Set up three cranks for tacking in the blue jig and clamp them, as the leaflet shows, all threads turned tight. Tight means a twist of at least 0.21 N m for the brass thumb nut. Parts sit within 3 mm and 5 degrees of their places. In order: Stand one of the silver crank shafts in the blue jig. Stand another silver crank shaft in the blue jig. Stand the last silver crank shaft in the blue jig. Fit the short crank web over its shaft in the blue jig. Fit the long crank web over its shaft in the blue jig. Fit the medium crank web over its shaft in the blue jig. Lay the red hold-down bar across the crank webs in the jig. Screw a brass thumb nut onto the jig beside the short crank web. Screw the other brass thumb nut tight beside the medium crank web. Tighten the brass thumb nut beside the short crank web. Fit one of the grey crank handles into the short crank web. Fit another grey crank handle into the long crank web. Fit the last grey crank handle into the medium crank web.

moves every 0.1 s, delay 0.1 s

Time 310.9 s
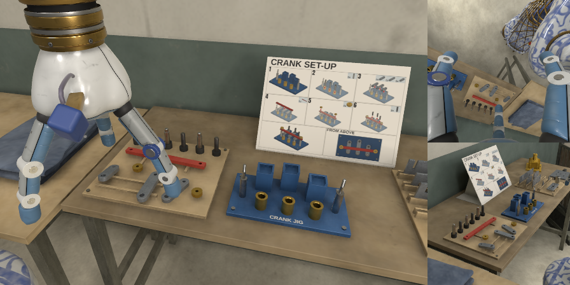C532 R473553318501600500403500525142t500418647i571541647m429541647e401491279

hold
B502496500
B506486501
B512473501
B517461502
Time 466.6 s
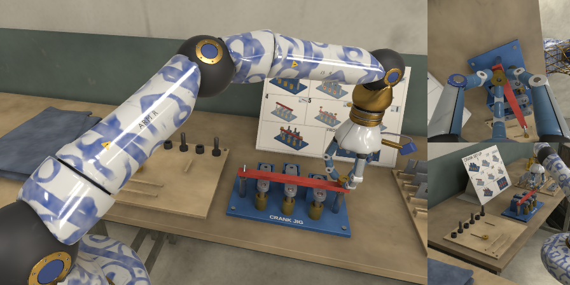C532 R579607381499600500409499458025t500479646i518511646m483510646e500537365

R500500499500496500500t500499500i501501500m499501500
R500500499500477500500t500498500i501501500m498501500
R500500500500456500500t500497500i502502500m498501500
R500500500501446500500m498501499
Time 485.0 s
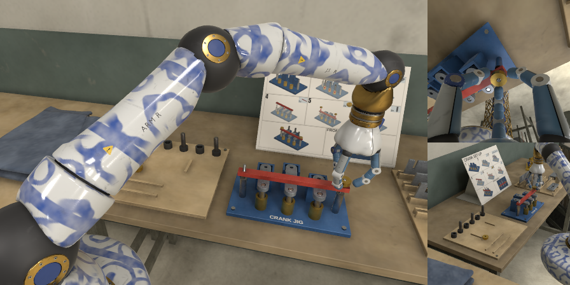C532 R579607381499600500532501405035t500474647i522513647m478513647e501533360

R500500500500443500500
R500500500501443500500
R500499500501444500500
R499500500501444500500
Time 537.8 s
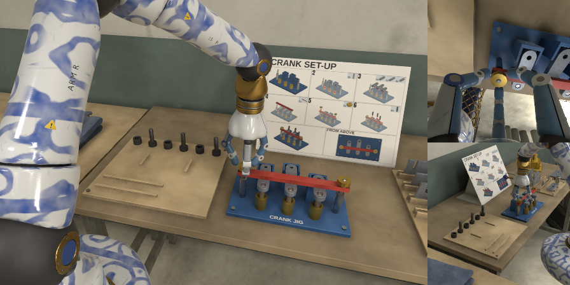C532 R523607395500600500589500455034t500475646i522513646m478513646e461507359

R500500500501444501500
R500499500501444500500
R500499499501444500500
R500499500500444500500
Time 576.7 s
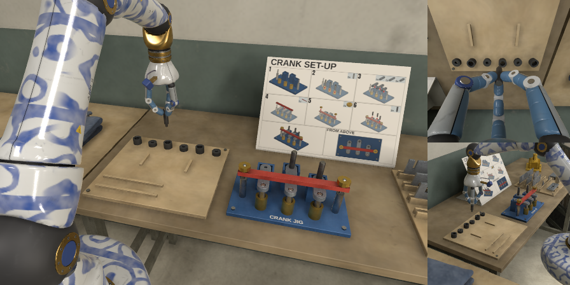C532 R471596444500600501428499569008t500488646i511506645m489506645e457512366

R549500465
R549500465
R549500465
R549499465
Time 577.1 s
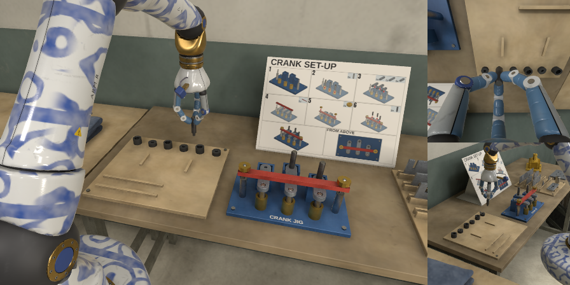C532 R493595429500600501428499569008t500488646i511506645m489506645e465506357

R549499466
R549500466
R549501466499501500500
R548501466i485493491m515492491
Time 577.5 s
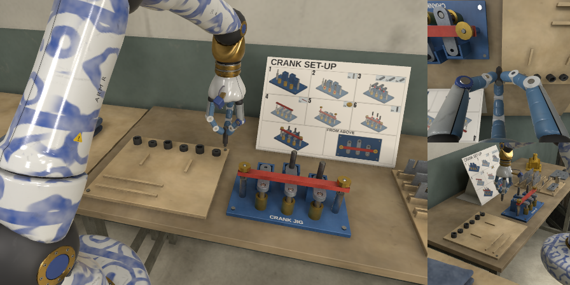C532 R515595415500600500428500569008t500488646i511506645m489506645e473504351

R543502469
R536504474
R524508484
R513510492
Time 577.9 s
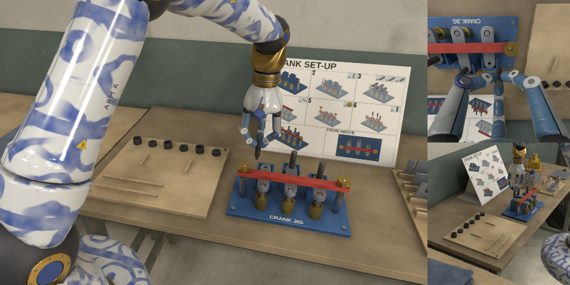C532 R534596403500600500428500570008t500489645i510506645m489507645e481506348

R505506497
hold
hold
R499500500
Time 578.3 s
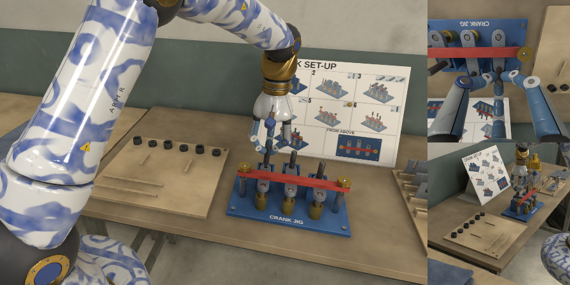C532 R538599400500600500428500570008t500489645i510506645m489507645e483507348

hold
R501500502
R501501503
R501502503
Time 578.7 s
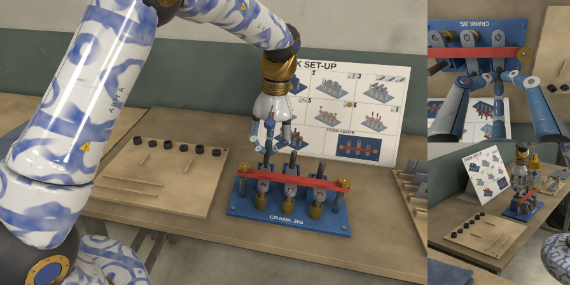C532 R538599401500600500428500570008t500489645i510506645m489507645e483507348

R501502502
R500502501
R500503500
R500508500
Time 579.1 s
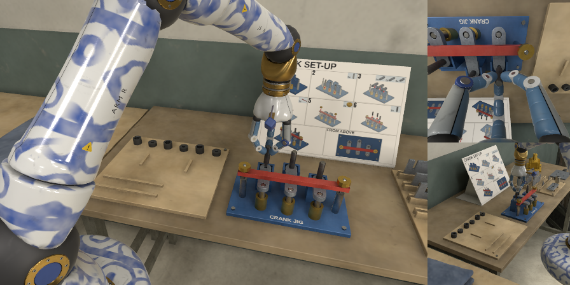C532 R538600402500600500428500570008t500489645i510506645m489507645e484508349

R500513500
R500509500
R500503500501500500500i486493492m515493491
R500501500
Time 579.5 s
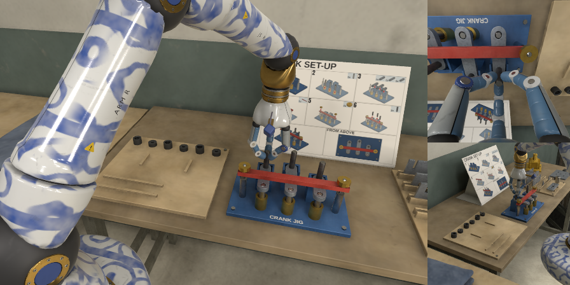C532 R538604402500600500428500570008t500489645i510506645m489507645e484509350

hold
R500500500
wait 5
R500500500
hold
Rt500510495
Rt500505498i493497497m507496497
R500501500t500499500i500500501m500500501
Ri501500500m499500500
Rt500499499i501501499m499501499
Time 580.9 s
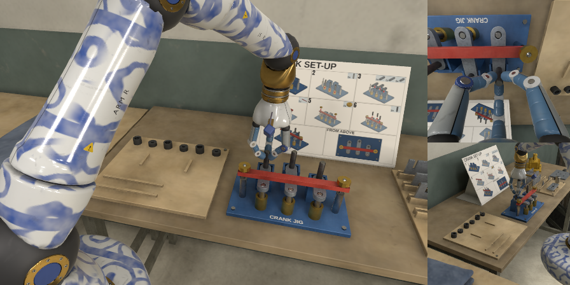C532 R538604402500600500428500570010t500488646i511507646m488507646e484509349

Rt500498500i502501499m499501499
Rt500497500i503502500m497502500
Rt500494501i505503501m495503501
Rt500494501m496502501
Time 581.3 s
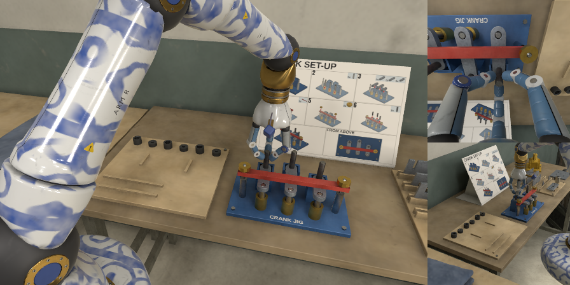C532 R538604402500600500428500570015t500485646i513508646m486508646e484509349

Rt500498501i501501501m499500501
R500495500t500494500i505503500m496502500
R500487500t500489500i509505500m491505500
R500481500t500484500i514508500m486508500
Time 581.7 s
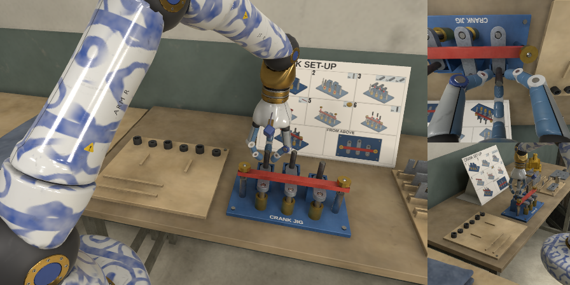C532 R538604402500600500428500570024t500480647i517510647m483510647e484509349

R500479500t500486500i513507500m487507500
R499473501t500492500
R498464503i504502500
R496457505
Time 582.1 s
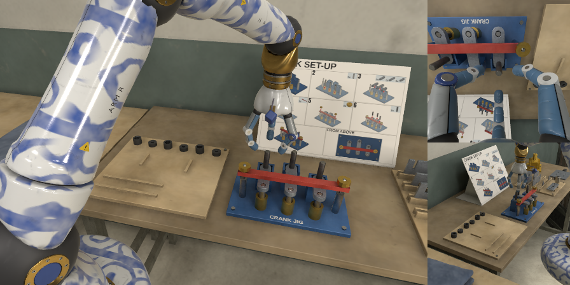C532 R538594402500600500428500570057t500463647i532518647m469518647e482506347

R495454507
R494459507
R495469505
R497481503
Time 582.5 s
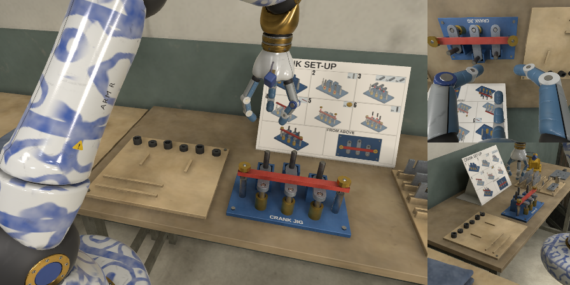C532 R536576404500600501428500570059t500462647i533519647m467519646e480504345

R499492502
hold
hold
hold
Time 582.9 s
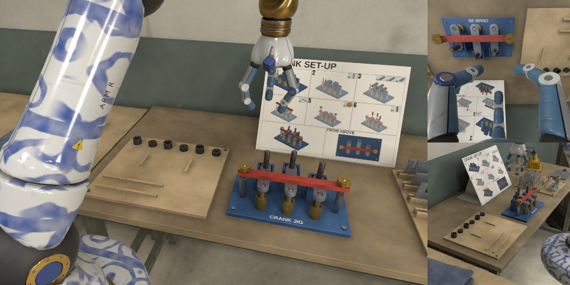C532 R535571405500600500428500570059t500462647i533519647m467519646e479504345

hold
hold
hold
hold
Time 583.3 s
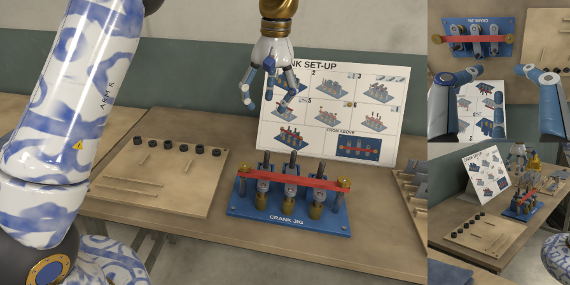C532 R535571405500600500428500570059t500462647i533519647m467519646e479504345

hold
hold
hold
hold
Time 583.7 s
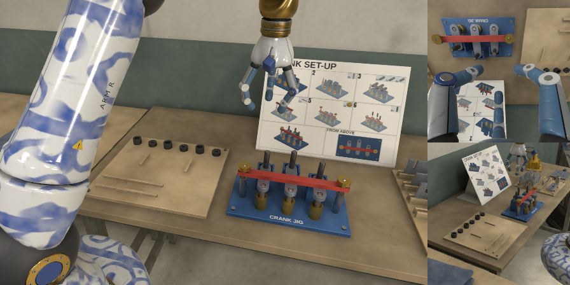C532 R535571405500600500428500570059t500462647i533519647m467519646e479504345

done
